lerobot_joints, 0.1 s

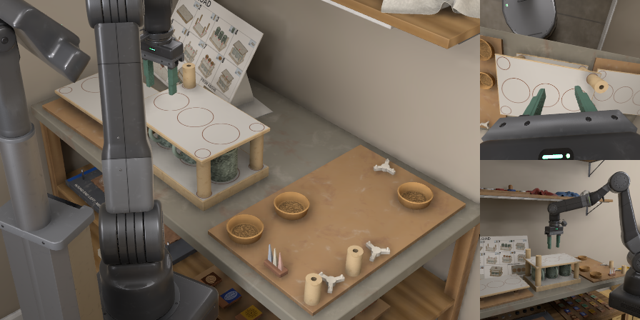R joints -34 27 78 0 74 39, 500 220 256, 0 1 -100, 9 100 1, 58. Torso joints 498. Base. Camera -771 -671 1142, 72 38 -58, 47 -88 1
{"j1.pos": -34.0, "j2.pos": 27.2, "j3.pos": 78.1, "j4.pos": 0.4, "j5.pos": 74.3, "j6.pos": 39.0, "grip.pos": 53, "t1.pos": 498.3, "forward.pos": 0.0, "left.pos": 0.0, "turn_left.pos": 0.0}

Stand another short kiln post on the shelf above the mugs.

{"j1.pos": -29.6, "j2.pos": 23.9, "j3.pos": 84.2, "j4.pos": 0.4, "j5.pos": 71.7, "j6.pos": 34.0, "grip.pos": 53, "t1.pos": 498.3, "forward.pos": 0.1, "left.pos": 0.2, "turn_left.pos": 0.0}
